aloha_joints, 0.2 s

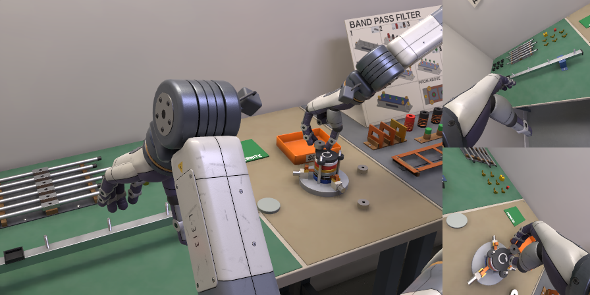R joints 117 35 -119 118 -116 61 -94, 533 -99 98, 0 0 -100, 99 10 0, 25, tips 15 26 124, 24 67 125, 6 65 125, -10 43 56, -22 42 51. L joints 21 77 18 116 80 -97 21, 438 445 242, 0 0 -100, -100 0 0, 96, tips 15 12 123, 21 -106 124, 4 -106 125, -13 -107 122, -28 -104 102. Torso joints 634. Base. Camera -7 771 665, 61 -62 -50, -72 -70 -1
[0.375, 1.350, 0.312, 2.019, 1.392, -1.693, 0.373, 1.00, 0.015, 0.012, 0.123, 0.021, -0.106, 0.124, 0.004, -0.106, 0.125, -0.013, -0.107, 0.122, -0.028, -0.104, 0.102, 2.033, 0.619, -2.077, 2.056, -2.020, 1.061, -1.646, 0.26, 0.015, 0.026, 0.124, 0.024, 0.067, 0.125, 0.006, 0.065, 0.125, -0.010, 0.043, 0.056, -0.022, 0.042, 0.051, 0.634, 0.000, 0.000, 0.000]

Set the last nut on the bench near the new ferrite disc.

[0.375, 1.349, 0.313, 2.018, 1.393, -1.694, 0.372, 1.00, 0.015, 0.012, 0.123, 0.021, -0.106, 0.124, 0.004, -0.106, 0.125, -0.013, -0.107, 0.122, -0.028, -0.104, 0.102, 2.028, 0.459, -2.058, 1.989, -1.927, 1.365, -1.183, 0.27, 0.015, 0.026, 0.124, 0.024, 0.068, 0.125, 0.006, 0.067, 0.125, -0.010, 0.043, 0.056, -0.022, 0.042, 0.051, 0.634, 0.000, 0.000, 0.000]
